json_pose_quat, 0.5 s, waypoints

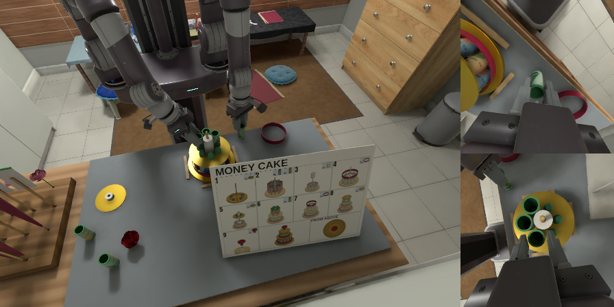R 364 50 160, 0 44 -90, 100 0 0, 36. L 283 224 87, 1 0 -100, -53 85 0, 26. Base. Camera 868 65 725, -58 11 -81, 23 97 -3
{"right": {"position": [0.364, 0.050, 0.160], "rotation": [0.158, -0.689, -0.689, -0.160], "gripper": 0.036}, "left": {"position": [0.283, 0.224, 0.087], "rotation": [0.003, -0.273, 0.962, 0.001], "gripper": 0.026}, "base": [0.000, 0.000, 0.000]}

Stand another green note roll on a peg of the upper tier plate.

{"right": {"position": [0.417, -0.005, 0.197], "rotation": [0.129, -0.825, -0.539, -0.112]}, "left": {"position": [0.324, 0.163, 0.198], "rotation": [0.004, -0.619, 0.786, -0.003], "gripper": 0.023}}
